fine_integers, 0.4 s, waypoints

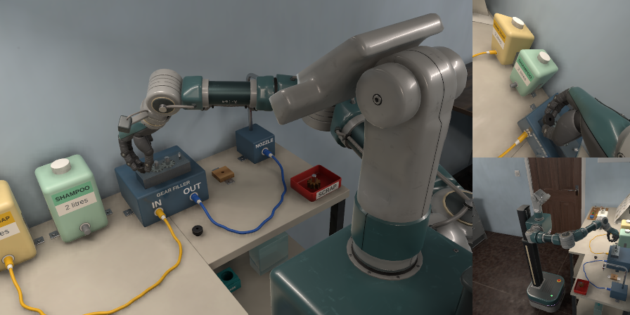R 665 78 972, 0 0 -100, 91 41 -1, 18, tips 15 28 124, 24 61 125, 6 61 125, -10 42 56, -22 42 51. Base. Camera -149 300 1491, 73 -43 -54, -55 -83 -7
66526,7750,97241,-17002,-26406,97,1837,1495,2753,12392,2380,6065,12523,607,6115,12520,-1035,4230,5590,-2185,4178,5084,0,0,0

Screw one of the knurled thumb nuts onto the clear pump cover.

70259,6644,96504,-16126,-27086,26,300,1594,4402,11994,2280,5318,12324,577,5270,12177,-1018,4319,5595,-2145,4175,5077,-1,10,0
